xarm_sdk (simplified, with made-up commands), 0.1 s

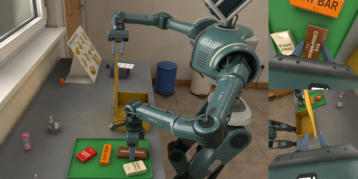R 508 -198 280, -2 69 -72, 100 1 -2, 34. L 420 286 23, 0 0 -100, -5 -100 0, 58. Base. Camera 448 1138 761, -2 -89 -46, -100 1 4
right.set_servo_cartesian([507.8, -198.2, 280.3, -178.7, -43.9, 89.6])
right.set_gripper_position(264)
left.set_servo_cartesian([420.3, 286.3, 23.0, 179.8, 0.1, -3.0])
left.set_gripper_position(446)
base.move(0.0, 0.0, 0.0)

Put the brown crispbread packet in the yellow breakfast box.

right.set_servo_cartesian([507.6, -198.3, 280.1, -178.7, -43.9, 89.6])
left.set_servo_cartesian([420.3, 286.2, 24.5, 179.8, 0.1, -2.9])
left.set_gripper_position(423)
base.move(0.0, -0.1, 0.0)
